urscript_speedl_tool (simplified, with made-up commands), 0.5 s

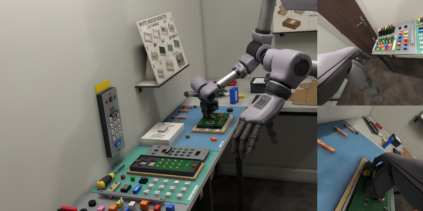R 178 676 1850, 0 100 -1, 45 1 89, 9, tips 16 30 108, 22 63 110, 5 44 74, -11 40 66, -27 38 59. L 205 423 907, 0 100 0, 93 0 36, 96, tips 15 12 123, 26 -105 124, 5 -106 125, -16 -106 122, -40 -102 103. Base. Camera 706, -3 30 95, 99 11 0

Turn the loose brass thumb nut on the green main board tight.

right: speedl(in_tool([0.057, 0.011, 0.001, 0.00, 0.00, 0.00]), a=5)
right: rq_move(233)
right: set_thumb([0.001, 0.002, 0.001])
right: set_index([0.000, 0.000, 0.000])
right: set_middle([0.000, 0.000, 0.000])
right: set_ring([0.000, 0.000, 0.000])
right: set_little([0.000, 0.000, 0.000])
left: speedl(in_tool([0.000, 0.000, 0.000, 0.00, 0.00, 0.00]), a=5)
left: rq_move(0)
left: set_thumb([0.000, 0.000, 0.000])
left: set_index([0.000, 0.000, 0.000])
left: set_middle([0.000, 0.000, 0.000])
left: set_ring([0.000, 0.000, 0.000])
left: set_little([0.000, 0.000, 0.000])
set_base([0.000, 0.000, 0.000])
